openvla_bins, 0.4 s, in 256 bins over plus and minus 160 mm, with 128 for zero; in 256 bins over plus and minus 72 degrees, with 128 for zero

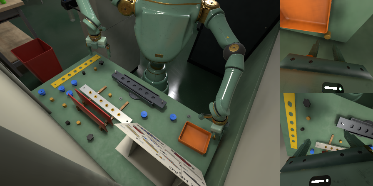R -256 -248 899, -2 58 81, 99 14 -8, 110. L 438 230 766, 32 75 57, 62 -63 47, 42. Base. Camera 1657, 2 -58 -81

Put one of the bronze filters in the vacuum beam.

128 128 128 128 128 128 255 128 138 141 128 128 128 98 128 128 128
